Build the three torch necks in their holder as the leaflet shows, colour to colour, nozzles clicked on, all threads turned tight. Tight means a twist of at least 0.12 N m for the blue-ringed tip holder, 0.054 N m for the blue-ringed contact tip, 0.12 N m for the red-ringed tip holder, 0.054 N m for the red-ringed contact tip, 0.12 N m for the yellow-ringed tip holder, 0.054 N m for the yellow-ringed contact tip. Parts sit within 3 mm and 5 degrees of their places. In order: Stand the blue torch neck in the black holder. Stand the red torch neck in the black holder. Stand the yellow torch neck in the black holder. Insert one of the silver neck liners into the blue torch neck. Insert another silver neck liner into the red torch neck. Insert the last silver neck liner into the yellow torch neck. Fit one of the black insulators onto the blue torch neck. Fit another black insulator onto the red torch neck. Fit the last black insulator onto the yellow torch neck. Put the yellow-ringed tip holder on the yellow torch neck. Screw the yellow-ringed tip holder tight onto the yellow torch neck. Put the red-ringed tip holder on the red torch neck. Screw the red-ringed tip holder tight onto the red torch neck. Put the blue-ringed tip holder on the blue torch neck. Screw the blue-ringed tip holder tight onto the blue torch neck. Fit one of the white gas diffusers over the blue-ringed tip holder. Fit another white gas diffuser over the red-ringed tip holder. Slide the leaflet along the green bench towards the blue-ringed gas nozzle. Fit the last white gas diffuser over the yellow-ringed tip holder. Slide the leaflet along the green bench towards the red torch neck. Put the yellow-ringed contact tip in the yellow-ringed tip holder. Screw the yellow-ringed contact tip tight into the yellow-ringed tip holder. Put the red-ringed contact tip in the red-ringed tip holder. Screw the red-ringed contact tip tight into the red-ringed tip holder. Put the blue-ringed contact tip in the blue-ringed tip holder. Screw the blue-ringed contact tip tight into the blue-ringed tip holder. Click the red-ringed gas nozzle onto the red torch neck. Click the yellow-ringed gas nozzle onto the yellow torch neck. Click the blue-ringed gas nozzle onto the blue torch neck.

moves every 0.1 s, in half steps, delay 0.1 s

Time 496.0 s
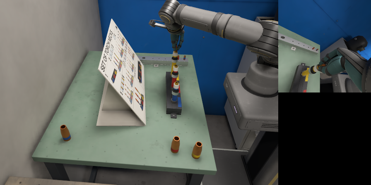C540 R537606459500600500548500588003t513530604i520546605m504546605e589560387

R502498501500360500500t500498500i500501500m500502500
R502498501500356500500t500498500i500501500m500503500e631406528
R502498501502354501500t500497500i500503500m500504500
R502498501502354501500t500496500i500507499m500505500
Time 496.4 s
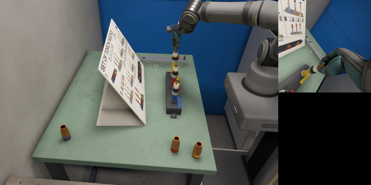C540 R537605459500600499460500592009t513527604i520548606m504550605e610545390

R502502501502356501500t500498500
R503506504501364498500t500499500i500504500m501503500
R502510505501372498500
R501510507501376498500t500499500
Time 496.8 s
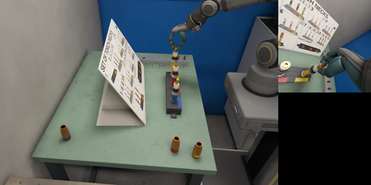C540 R538605459500600499407500537015t513526604i520554605m505553605e626531414

R499506506501374498500
R497502505502370501500
R495498504501364503500
R496496503499358502500
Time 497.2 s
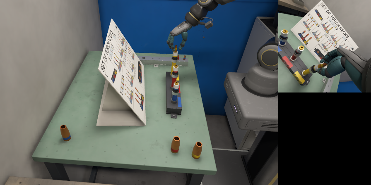C540 R537606460501600500406501465016t513525604i520553605m505553605e622530430

R498496504499356502500
R498498504500354500500e413530589
R498498504498354499500
R498498504498354499500
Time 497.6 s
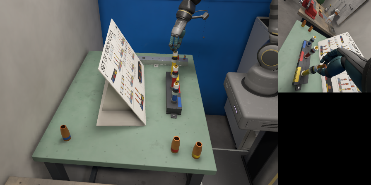C540 R537606460500600501454501411016t513525604i520553605m505553605e608534444

R498498504498356499500
R499498502500356500500
R497498501500358500500
R497498501501378498500
